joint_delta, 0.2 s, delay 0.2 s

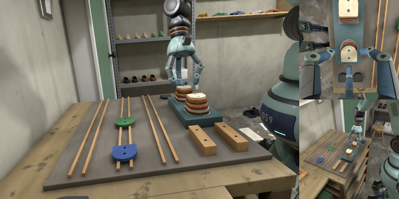R joints 23 12 125 26 45 -12, 340 -82 98, 1 27 -96, 86 -50 -13, 61, tips 0 -39 147, 33 19 146, -33 20 147. Torso joints 274. Base. Camera 525 537 229, -10 -96 -28, -99 12 -7

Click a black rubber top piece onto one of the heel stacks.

R545467488423518554500t500500500i500500500m500500500 B500500500
